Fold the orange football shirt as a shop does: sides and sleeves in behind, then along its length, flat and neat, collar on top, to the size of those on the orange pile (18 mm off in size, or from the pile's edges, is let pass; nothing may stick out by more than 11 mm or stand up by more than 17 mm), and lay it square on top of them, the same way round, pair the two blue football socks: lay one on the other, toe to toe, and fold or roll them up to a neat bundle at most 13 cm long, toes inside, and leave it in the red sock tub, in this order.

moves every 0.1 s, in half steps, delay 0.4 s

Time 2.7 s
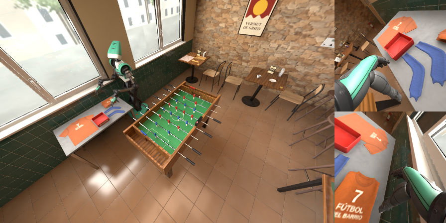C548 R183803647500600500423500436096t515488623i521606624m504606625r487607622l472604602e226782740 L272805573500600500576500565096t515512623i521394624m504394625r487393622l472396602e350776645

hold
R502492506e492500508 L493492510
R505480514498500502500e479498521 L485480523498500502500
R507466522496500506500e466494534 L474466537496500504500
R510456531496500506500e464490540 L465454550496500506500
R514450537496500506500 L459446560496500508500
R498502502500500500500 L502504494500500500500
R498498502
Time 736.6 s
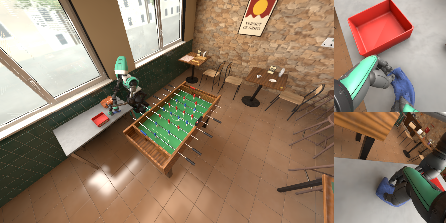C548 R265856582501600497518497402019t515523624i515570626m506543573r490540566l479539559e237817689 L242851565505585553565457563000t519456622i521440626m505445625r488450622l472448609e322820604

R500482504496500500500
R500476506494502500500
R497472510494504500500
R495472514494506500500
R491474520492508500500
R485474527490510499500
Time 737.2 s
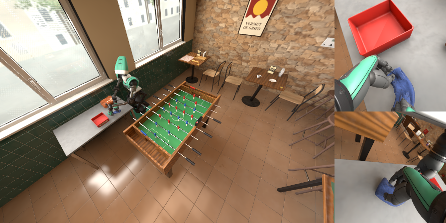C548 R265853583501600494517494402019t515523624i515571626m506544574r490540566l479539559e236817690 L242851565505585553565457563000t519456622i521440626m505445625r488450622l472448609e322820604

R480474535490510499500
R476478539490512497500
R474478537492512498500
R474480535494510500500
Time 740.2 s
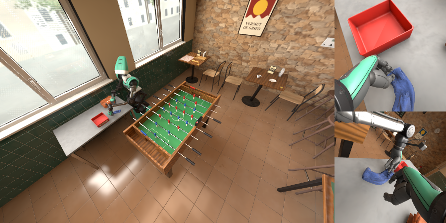C548 R247836604498597475493475403022t515521624i515573626m506544574r490540566l479539559e235827718 L242851564505585553565457563000t519456622i521440626m505445625r488450622l472448609e322820604

R423472518502504500500
R421474508
R426476496504502500500
R434478489506502500500
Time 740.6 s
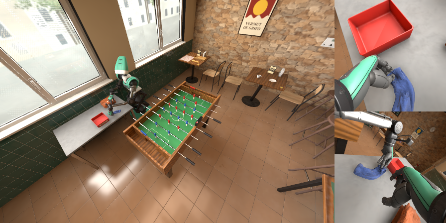C548 R237832610497597474489474404040t515509624i515585626m506544574r490540566l479539559e232826723 L242851565505585553565457563000t519456622i521440626m505445625r488450622l472448609e322820604

R447480485
R461486486504500498500
R478492491
R492496498500500500500
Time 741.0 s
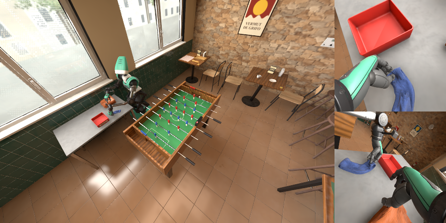C548 R219826611497597477487476404041t515508624i515585626m506544574r490540566l479539559e223820722 L242851565505585553565457563000t519456622i521440626m505445625r488450622l472448609e322820604

hold
hold
L502494504496502500500
L502488506490502501500
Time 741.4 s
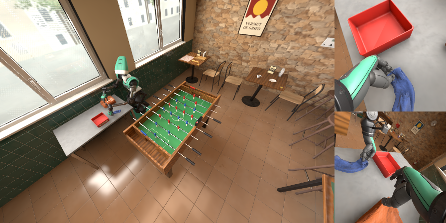C548 R212824609498598479487479403041t515508624i515585626m506544574r490540566l479539559e221818719 L242851565505585553565457563000t519456622i521440626m505445625r488450622l472448609e322820604

L504484508486504501500
L505482512484504501500
L505480514482506501500
L507480516480506501500
